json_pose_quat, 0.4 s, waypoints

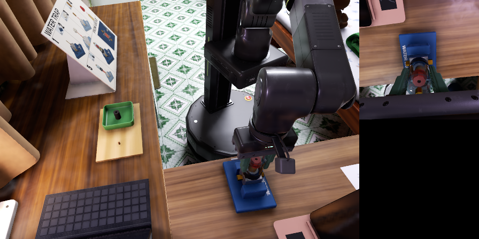R 553 -402 857, 0 0 -100, -33 -94 0, 40. Camera 730 -655 1335, -61 26 -75, 45 89 -6
{"arm": {"position": [0.553, -0.402, 0.857], "rotation": [0.001, -0.986, 0.167, 0.001], "gripper": 0.040}}

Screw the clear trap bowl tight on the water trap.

{"arm": {"position": [0.553, -0.402, 0.858], "rotation": [0.002, -0.986, 0.165, 0.002], "gripper": 0.052}}
